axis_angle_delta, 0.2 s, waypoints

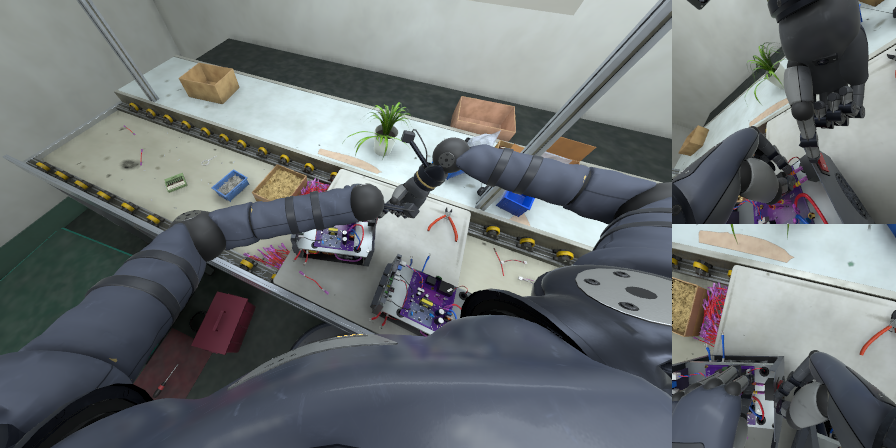R 417 -217 204, -30 80 -52, 43 -38 -82, 0, tips 14 38 123, 18 49 125, 6 44 68, -10 41 61, -21 40 55. L 447 -161 184, 3 9 -100, -93 36 0, 0, tips 15 -35 124, 17 -52 125, 6 -44 74, -10 -40 66, -22 -39 60. Base. Head -13 60. Camera 115 -16 729, 49 -11 -86, -23 -97 0

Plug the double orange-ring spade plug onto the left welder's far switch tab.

right position: 0.0 0.0 0.0; thumb: 0.0 0.3 -0.1; index: 0.0 0.2 0.0; middle: 0.0 0.0 0.0; ring: 0.0 0.0 0.0; little: 0.0 0.0 0.0
left position: -0.1 0.1 -0.2; rotation: 0.64 -0.76 -0.08 0.1; gripper: 0.0; thumb: 0.1 -0.2 -0.1; index: 0.0 0.4 -0.1; middle: 0.0 0.0 0.0; ring: 0.0 0.0 0.0; little: 0.1 0.0 0.0
base: 0.0 0.0 0.0
